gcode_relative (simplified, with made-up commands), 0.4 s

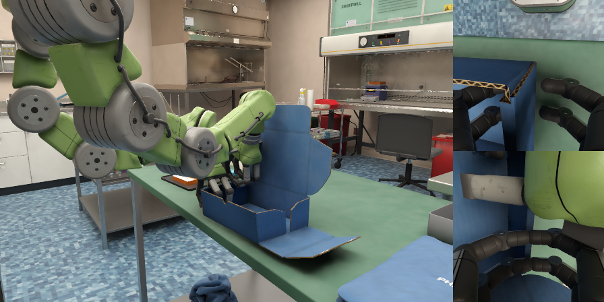R 542 124 73, 2 39 -92, -12 92 38, 0, tips 19 -5 127, 18 6 128, -18 8 128, -18 -2 128. L 459 112 10, 1 -27 -96, -1 96 -27, 25, tips 19 21 130, 18 -21 130, -18 -21 130, -18 21 130. Base. Camera -12 -693 383, 52 83 -21, 84 -54 -1

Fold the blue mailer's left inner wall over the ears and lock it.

T1 G91 G1 X1.7 Y1.7 Z28.3 A-0.1 B0.1 C2.2 S0.1
T1 M100 (thumb) 0.0 1.0 -0.7
T1 M100 (index) 0.0 -1.2 -1.0
T1 M100 (middle) 0.0 -0.6 -1.8
T1 M100 (ring) 0.0 0.9 -0.9
T2 G91 G1 X2.3 Y0.7 Z-1.4 A0.0 B0.0 C0.0 S25.3
